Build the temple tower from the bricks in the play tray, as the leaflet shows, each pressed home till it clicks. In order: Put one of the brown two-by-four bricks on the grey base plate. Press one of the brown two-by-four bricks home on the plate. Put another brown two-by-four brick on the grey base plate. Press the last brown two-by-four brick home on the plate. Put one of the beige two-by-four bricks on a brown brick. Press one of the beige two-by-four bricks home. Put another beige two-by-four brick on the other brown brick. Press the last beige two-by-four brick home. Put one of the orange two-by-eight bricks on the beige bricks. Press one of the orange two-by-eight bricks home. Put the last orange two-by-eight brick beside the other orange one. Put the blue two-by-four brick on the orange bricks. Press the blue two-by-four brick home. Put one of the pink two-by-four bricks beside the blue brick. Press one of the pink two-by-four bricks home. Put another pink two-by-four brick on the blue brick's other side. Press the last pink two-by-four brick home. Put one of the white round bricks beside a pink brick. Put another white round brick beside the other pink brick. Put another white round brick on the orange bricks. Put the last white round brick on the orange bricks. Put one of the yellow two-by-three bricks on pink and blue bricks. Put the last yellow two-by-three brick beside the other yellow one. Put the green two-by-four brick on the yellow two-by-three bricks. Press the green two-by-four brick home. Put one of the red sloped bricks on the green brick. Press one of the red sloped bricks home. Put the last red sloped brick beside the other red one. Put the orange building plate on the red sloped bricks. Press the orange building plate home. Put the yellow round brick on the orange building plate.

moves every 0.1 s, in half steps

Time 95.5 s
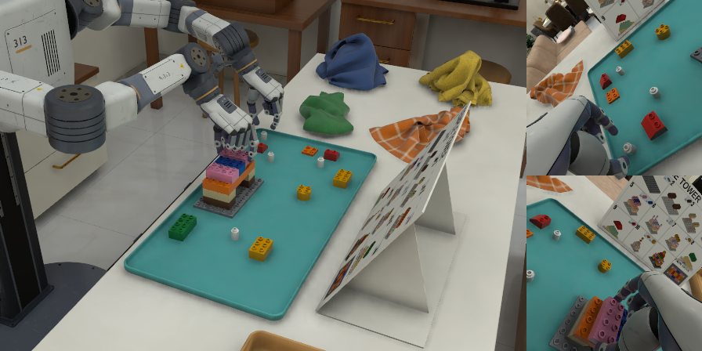C532 R483678553500600501591500458039t515510624i515583626m506545563r490543556l478542551e418627491 L499689610500600500410500544018t515476624i515430625m506456574r490460566l479461559e436647693

R500508498
R502506500
hold
R498502500
R495502503
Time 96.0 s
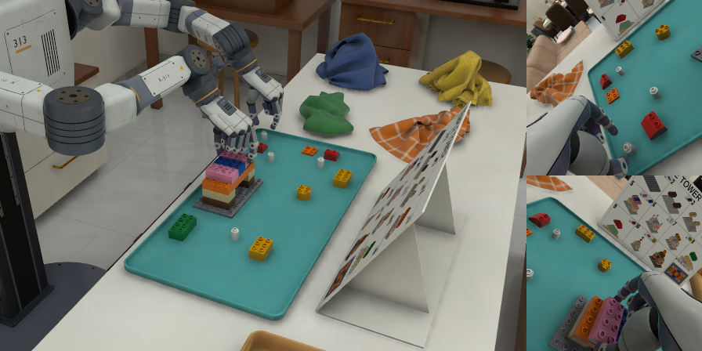C532 R483679552500600501591500458039t515510624i515582626m506545563r490543556l478542551e418628490 L499689610500600500410500544018t515476624i515430625m506456574r490460566l479461559e436647693

R495502505t500524496
hold
R502502500
R505504497
R505506497
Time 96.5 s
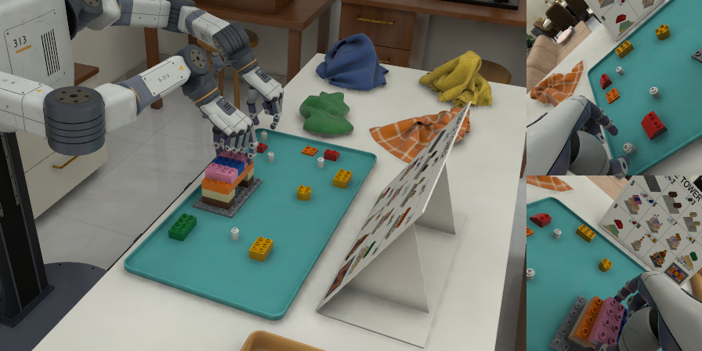C532 R483679553500600501591500458039t514509624i515582625m506545563r490543556l478542551e418628491 L499689610500600500410500544018t515476624i515430625m506456574r490460566l479461559e436647693

R502508500
R500510500
R500510500
R500510500
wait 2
R500506500t501512499i501488499
R501504498t501500500i500499500
R502500500t500498500i500502500e500490498
R502492500t500496500i500504500
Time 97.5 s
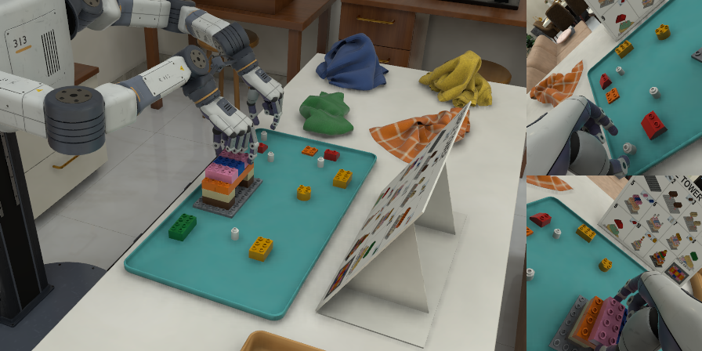C532 R483679553500600501591500458043t514507624i515584625m506545563r490543556l478542551e418628491 L499689610500600500410500544018t515476624i515430625m506456574r490460566l479461559e436647693

R500476500t500492500i500510500m500499503r500499502l500499501
R493464504t500492500m500500506r501496504l500500503
R456472521t501496500i501505500m500500506r500499505l500499503
R422490537m500500506r500499503l501498506
R437508529t501501500m500499505r500501505
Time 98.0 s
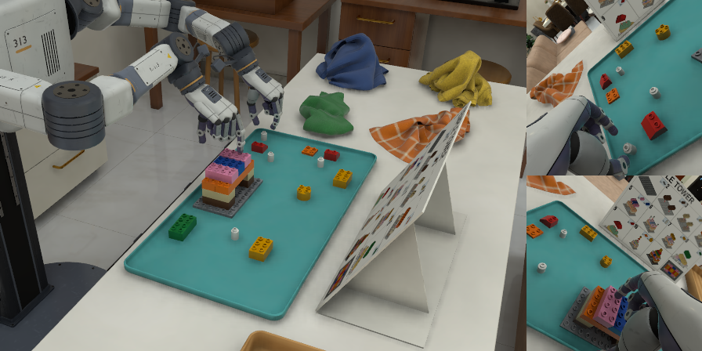C532 R475674557500600501591500458054t515500624i515593625m506544570r490541560l478540555e418625490 L499689610500600500410500544018t515476624i515430625m506456574r490460566l479461559e436647693

R472520513m500499504l500500503e500506500
R496530501l500500502
R500534500r500500502
R498542500i500499500m500500501
R498546499r500499501l501500501
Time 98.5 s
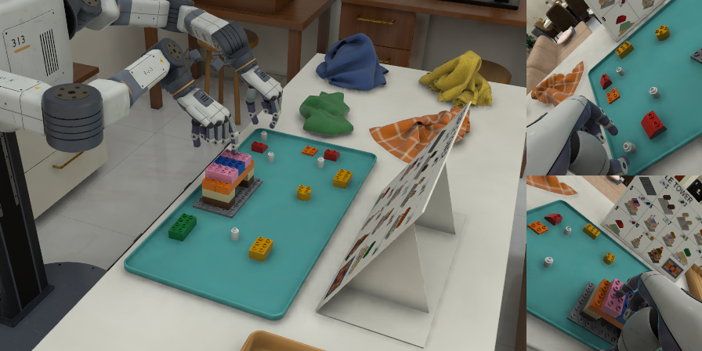C532 R471678559504600500591496458054t515501624i514595624m506543574r490541565l478539559e418627491 L499688610500600499410500544018t515476624i515430625m506456574r490460566l479461559e436647693

R499546496r500499501
Ri502495502
hold
Ri503494502
Ri503493502
Ri503492502
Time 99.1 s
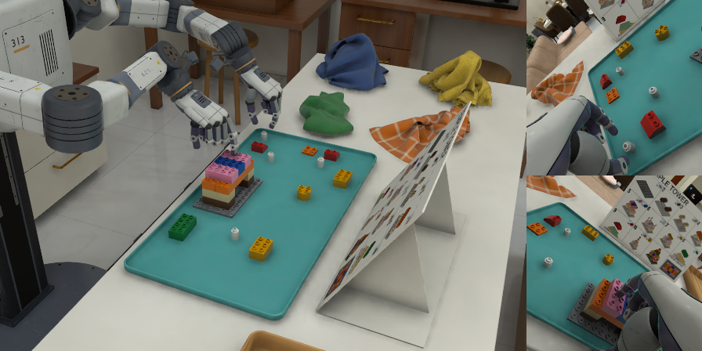C532 R471678559507600499590493458054t515501624i514596624m506543574r490540566l479539560e418627491 L499689610500600500410500544018t515476624i515430625m506456574r490460566l479461559e436647693

Ri503491502
R505526495 Lt500496500i500505500
R505502495i504490502 L507506496
R505484495 L505518497t500496500i500505500
R504476499i503491502e499482496 L504532499t500497500i501505500
R501472498i501496501 L498534500t500497500i501505500
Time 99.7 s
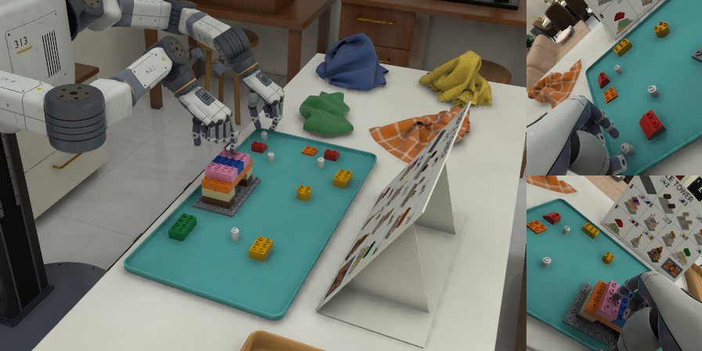C532 R472676558501600500591499458049t515501624i517586627m506543574r490540566l479539560e418626491 L500692610500600500410500544011t515472624i515436625m506456574r490460566l479461559e436648693

R502470491i498504499 L498526500t499497500i500505500
R506476474i498506498 L498518499t500497500i500505500
R513480452500500502500i498506499 L500510498t500497500i500505500
R519488430 Lt500499500i500502500
R521498413 L500500500t501496499i501505498r500500499
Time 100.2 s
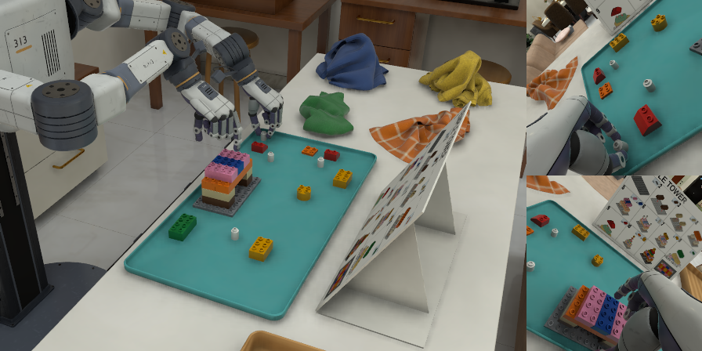C532 R474670549500600501591500458052t515501624i515592626m506543574r490540566l479539560e415623484 L499696610500600500410500544006t515469624i516441626m506456574r490460566l479461559e435649693

R522510402e463500439 L500494500t501491497i502509496m500500497r500500497l500500498
R524520400498502500500 L500482500t501487496i502512495l501500497
R525524404 L498464490m500500497r500500497
R523530406 L493452477m500500497r500500497l501499498
R523536406 L484444457m500500497r500500497l500500498e530504470
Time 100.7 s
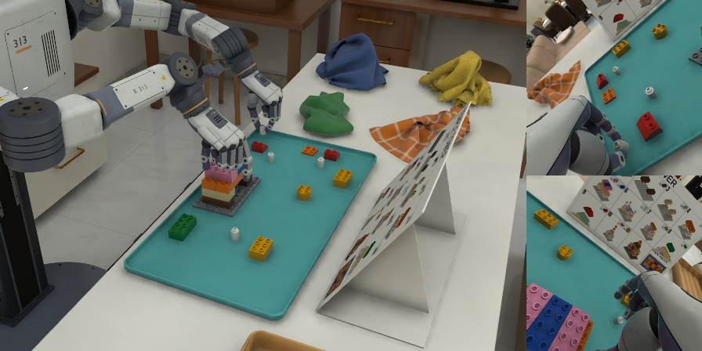C532 R480674525500600500590500457052t515501624i515592626m506543574r490540566l479539560e405625470 L499690608500600499410500544004t515468624i516442625m506456570r491460562l479460556e437649692

R522546409 L477444438500498502500m500500497r500500497l500500498e541512456
R519548422 L472450422
R515548439 L467456413500498500500m500500497r500500497l500499498
R509544461 L465462412
R506534480 L465468410
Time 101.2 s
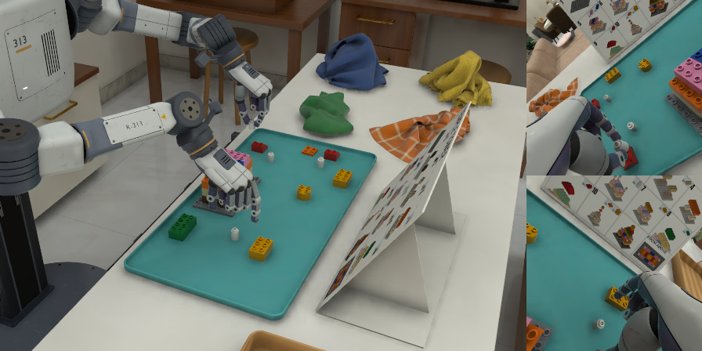C532 R484686507499600500590501457052t515501624i515592626m506543574r490540566l479539560e398630464 L491677589500600499409500542004t515468624i516442625m507456566r491460558l479460553e448654677

R502522491 L464472408m500500497r499499499l500499498
R500510498500502500500 L466476407502498500500
L468482415
L473488426i502511497m500499499r500499499
L479496445e518500444
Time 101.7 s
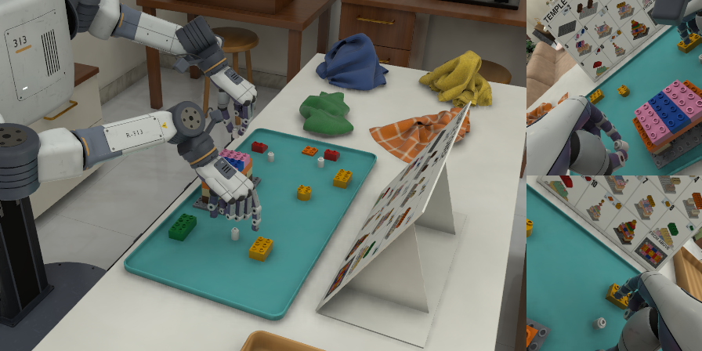C532 R484689506499600500590501457052t515501624i515592626m506543574r490540566l479539560e397632464 L483672567500600500409500541004t515468624i516442625m507455563r490459557l478459551e458658653

L486502464
L492506481498498500500t502489497r500498499
hold
hold
hold
